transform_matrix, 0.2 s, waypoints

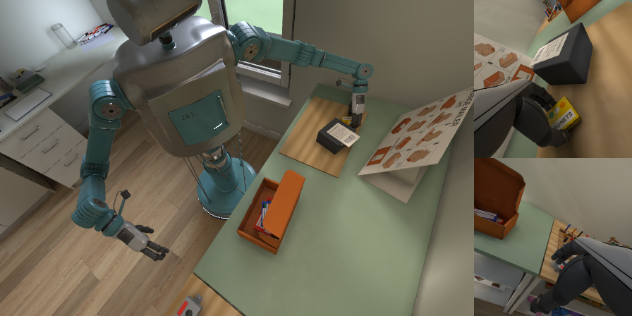R 424 -320 932, 1 22 -97, 95 30 8, 83, tips 15 -2 125, 21 96 126, 4 96 125. L 283 653 785, 0 0 -100, -88 48 0, 47, tips 15 -15 124, 21 -77 125, 4 -77 125. Base. Camera 723 -53 1638, -53 13 -84, 44 88 -15
right matrix: -0.306 0.952 0.012 0.424 0.929 0.296 0.222 -0.320 0.208 0.080 -0.975 0.932; gripper: 0.083; thumb: 0.015 -0.002 0.125; index: 0.021 0.096 0.126; middle: 0.004 0.096 0.125
left matrix: -0.482 -0.876 0.003 0.283 -0.876 0.482 0.000 0.653 -0.001 -0.002 -1.000 0.785; gripper: 0.047; thumb: 0.015 -0.015 0.124; index: 0.021 -0.077 0.125; middle: 0.004 -0.077 0.125
base: 0.000 0.000 0.000

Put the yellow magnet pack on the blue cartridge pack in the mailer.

right matrix: -0.306 0.952 0.013 0.423 0.929 0.296 0.222 -0.320 0.208 0.080 -0.975 0.932; gripper: 0.082
left matrix: -0.482 -0.876 0.004 0.281 -0.876 0.482 0.000 0.637 -0.002 -0.003 -1.000 0.845; gripper: 0.032; thumb: 0.016 -0.028 0.122; index: 0.021 -0.068 0.124; middle: 0.004 -0.072 0.124
